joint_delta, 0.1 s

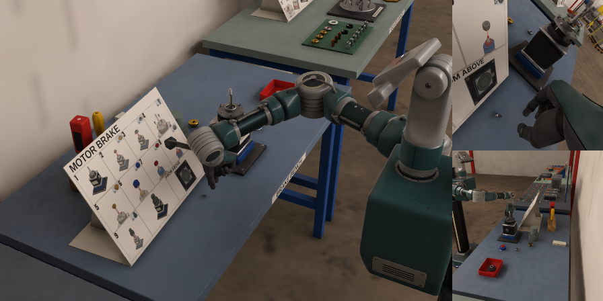R joints 91 27 -100 87 66 -108 137, 587 -140 824, 1 0 -100, 19 -98 0, 5, tips 15 33 124, 16 62 126, 7 43 74, -10 40 66, -21 39 60. Torso joints 571. Base. Camera -56 936 1803, 40 -72 -57, -88 -48 -2

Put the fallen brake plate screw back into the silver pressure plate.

R500500500499500500499518t500482503i499513502m499500499r500500500l501500500 B500500500
